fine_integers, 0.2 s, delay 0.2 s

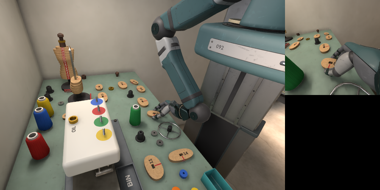R 71 -248 14, 47 -57 -67, -77 -64 0, 26, tips 15 18 124, 15 74 125, 6 44 72. Base. Camera 514 99 478, -59 -60 -54, -74 67 7
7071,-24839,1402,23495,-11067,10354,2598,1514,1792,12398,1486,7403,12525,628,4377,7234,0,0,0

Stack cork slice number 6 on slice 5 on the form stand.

9191,-28420,7280,25614,-8016,8418,1072,1522,2397,12372,1514,6836,12458,630,4378,6783,-2,0,-2
